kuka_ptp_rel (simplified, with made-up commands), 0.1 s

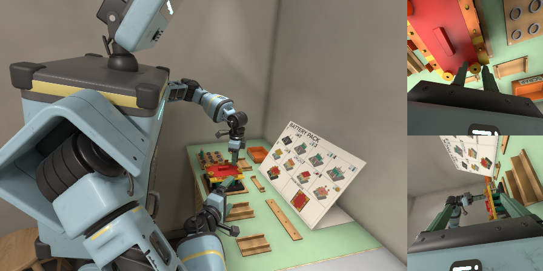R joints 49 32 -99 115 -68 -41 14, 328 62 129, 61 79 0, 1 -1 -100, 110. L joints 90 63 -100 109 -102 73 -156, 406 336 100, 0 0 -100, 42 91 0, 32. Torso joints 503. Base. Camera 183 -563 633, 7 91 -40, 100 -8 0

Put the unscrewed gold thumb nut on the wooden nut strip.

R: PTP_REL {A1 0.04, A2 0.02, A3 0.01, A4 0.05, A5 0.03, A6 0.00, A7 -0.04}
L: PTP_REL {A1 1.02, A2 -0.11, A3 -1.20, A4 -0.01, A5 0.31, A6 -0.42, A7 9.65}
L: GRIP(15.4)
